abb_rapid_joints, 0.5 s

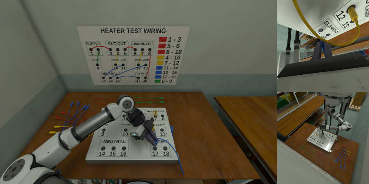R joints -75 76 85 133 61 83 -119, 516 -72 112, -32 -57 -76, 87 -50 1, 12. Torso joints 669. Base. Head 0 39. Camera 256 0 611, 78 0 -63, 0 -100 0
MoveAbsJ [-74.9,76.1,85.1,133.1,61.4,83.1,-118.5], vmax, fine, tool0;
g_MoveTo 11.7;
Set_torso [668.8];
Set_base [0.0,0.0,0.0];
Set_head [0.1,39.2];

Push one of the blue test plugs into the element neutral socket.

MoveAbsJ [-75.3,75.5,86.9,133.0,63.0,82.6,-117.7], vmax, fine, tool0;
g_MoveTo 0.5;
